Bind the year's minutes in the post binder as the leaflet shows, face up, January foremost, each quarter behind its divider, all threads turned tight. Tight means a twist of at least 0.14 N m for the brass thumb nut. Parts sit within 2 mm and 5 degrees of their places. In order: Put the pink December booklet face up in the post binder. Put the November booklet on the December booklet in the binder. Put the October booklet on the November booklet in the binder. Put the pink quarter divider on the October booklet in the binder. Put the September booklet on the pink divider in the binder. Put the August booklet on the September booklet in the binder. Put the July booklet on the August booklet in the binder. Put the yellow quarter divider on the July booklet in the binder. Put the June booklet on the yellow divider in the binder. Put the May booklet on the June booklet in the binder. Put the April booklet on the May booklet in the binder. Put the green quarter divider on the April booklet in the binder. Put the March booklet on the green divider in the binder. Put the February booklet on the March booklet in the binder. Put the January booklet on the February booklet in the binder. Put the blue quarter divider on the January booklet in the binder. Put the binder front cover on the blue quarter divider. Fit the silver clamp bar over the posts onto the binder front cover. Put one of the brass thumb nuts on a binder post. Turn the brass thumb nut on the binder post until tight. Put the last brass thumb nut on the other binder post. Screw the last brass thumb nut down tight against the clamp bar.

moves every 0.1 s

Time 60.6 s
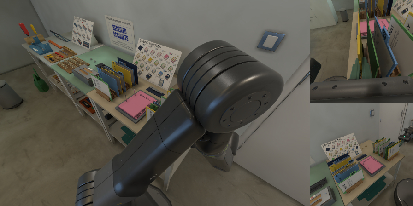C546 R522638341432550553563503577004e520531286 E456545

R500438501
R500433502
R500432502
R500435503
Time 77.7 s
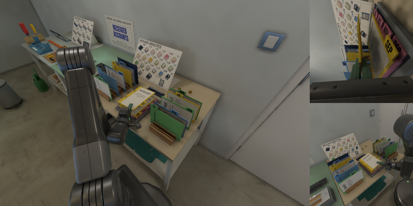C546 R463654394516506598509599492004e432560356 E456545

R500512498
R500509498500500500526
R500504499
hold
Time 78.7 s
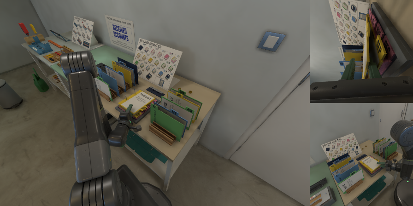C546 R463657393516507598509599492030e431566359 E456545

R505498480
R507497471
R507497467
R507494468
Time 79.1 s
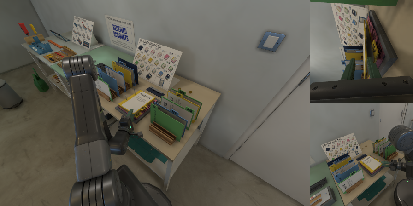C546 R465656382516507598509599492030e429571361 E456545

R505481475
R503465483501499499489
R502451492501498497500
R502443498501497496500
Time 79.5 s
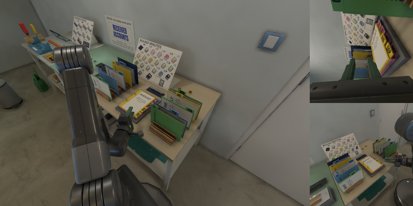C546 R467644376515506599511599492030e431559355 E456545

R504440503501495494500
R508441506501492490500
R513444508502489488500
R521448510502486485500
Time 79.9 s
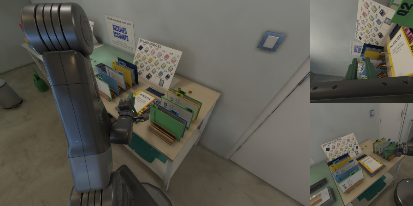C546 R471616380502502600527596497019e450526326 E456545

R528455511502485482500
R534469509502485481500
R536484507502485482500
R540494504502485482500
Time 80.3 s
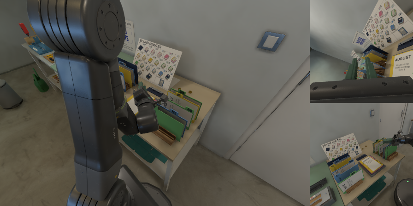C546 R485605383481502598552585508019e472517307 E456545

R544499502502485482500
R548500500502484481500
R555501499502481478500
R563502498502479475500
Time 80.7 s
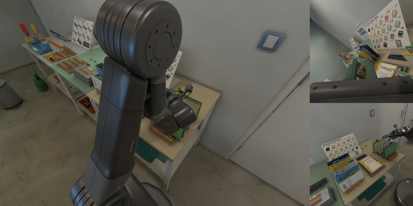C546 R508605384458508590571566527019e493521303 E456545

R569503497502478473500
R571504495503477472500
R569504493503476472500
R566504489502477473500
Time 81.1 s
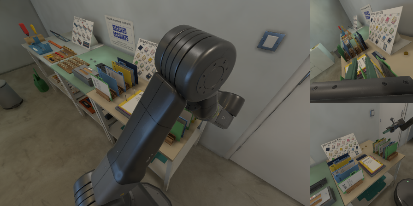C546 R537607382437527573577533554019e514531301 E456545

R560505483502479474500
R551509478502481477500
R539519477502485481500
R528531480502489486500
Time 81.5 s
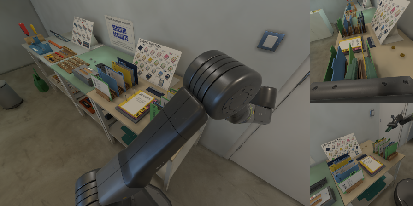C546 R557611374432544558568511572019e528541299 E456545

R517539486501493491500
R509543492500496494500
R503543496500498497500
R500539498
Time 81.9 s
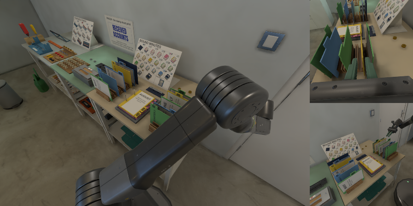C546 R562631369432550553563504577019e536550300 E456545

R499527500
R499514500
R498505500
hold
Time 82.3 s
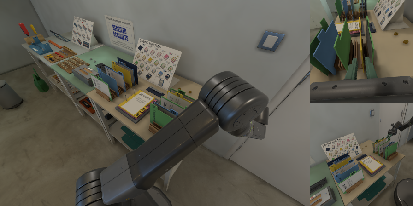C546 R562637369432550554563504577019e539553301 E456545

hold
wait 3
R498499501
hold
hold
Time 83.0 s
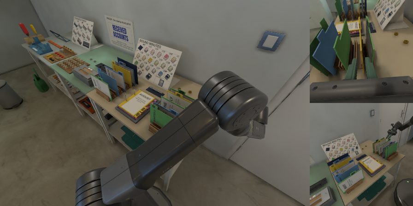C546 R562637369432550554563504577019e539553301 E456545

hold
R493504505
R487508510
R480513515
R478515516
